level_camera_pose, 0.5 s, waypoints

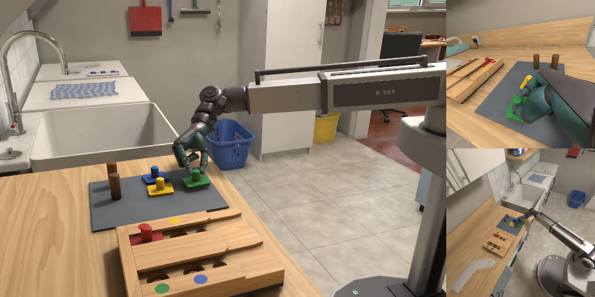R -68 412 867, 28 70 -66, -92 0 -40, 0, tips 15 33 121, 16 62 122, 7 32 76, -8 28 69, -16 30 60. Base. Camera 1339, 0 38 93, 100 0 0
R483603467528570434408500460000t500500500i500500500m500500500r500500500l500500500 B500500500

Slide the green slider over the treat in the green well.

R484600466529570434408500460001t501514495i502488497m500501494r500501495l500501498
